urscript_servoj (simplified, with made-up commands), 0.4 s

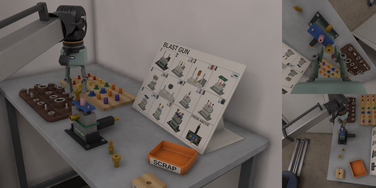R joints -34 99 266 266 0 -99 166, 867 541 167, 0 0 -100, -74 68 0, 35. Torso joints 604. Camera 447 -315 522, 58 72 -37, 78 -63 1
servoj([-0.5853, 1.7329, 0.266, 0.266, -0.0015, -1.7291, 2.8977])
rq_move(163)
set_torso([0.604])

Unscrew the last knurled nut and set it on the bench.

rq_move(255)
